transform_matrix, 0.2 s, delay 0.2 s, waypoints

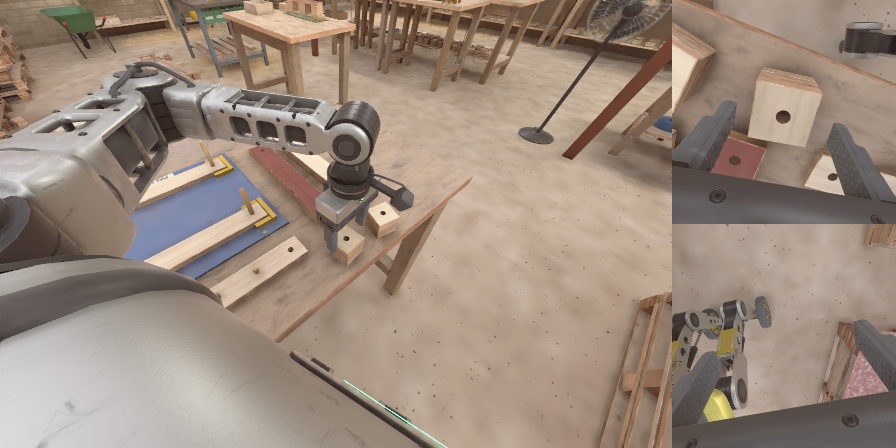R 262 -386 312, 0 0 -100, 0 -100 0, 110. L 348 144 73, 0 0 -100, -97 23 0, 76. Base. Head 29 52. Camera 106 36 433, 54 30 -78, 48 -88 0
right matrix: 1.000 0.000 0.000 0.262 0.000 -1.000 0.001 -0.386 0.000 -0.001 -1.000 0.312; gripper: 0.110
left matrix: -0.229 -0.973 -0.004 0.348 -0.973 0.230 -0.004 0.144 0.005 0.003 -1.000 0.073; gripper: 0.076
base: 0.000 0.000 0.000
head: 0.499 0.901

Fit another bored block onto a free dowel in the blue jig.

right matrix: 1.000 0.000 0.000 0.261 0.000 -1.000 0.001 -0.386 0.000 -0.001 -1.000 0.313
left matrix: -0.229 -0.973 -0.004 0.348 -0.973 0.229 -0.005 0.144 0.006 0.003 -1.000 0.037
